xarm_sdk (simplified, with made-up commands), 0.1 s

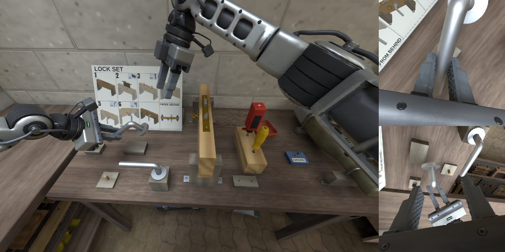R 488 88 1133, -20 34 -92, -87 -49 1, 51. L 449 263 981, 53 -41 -74, -83 -45 -34, 17. Base. Head 2 44. Camera 122 3 1342, 72 2 -69, 3 -100 0
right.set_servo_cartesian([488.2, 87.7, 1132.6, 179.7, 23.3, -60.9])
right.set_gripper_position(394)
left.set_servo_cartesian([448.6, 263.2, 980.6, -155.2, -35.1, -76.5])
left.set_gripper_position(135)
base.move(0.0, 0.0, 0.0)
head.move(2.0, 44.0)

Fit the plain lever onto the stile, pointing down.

right.set_servo_cartesian([487.9, 87.5, 1132.6, 179.7, 23.3, -60.9])
left.set_servo_cartesian([456.2, 229.3, 990.6, -155.2, -43.8, -73.0])
left.set_gripper_position(1)
base.move(0.2, -0.1, 0.0)
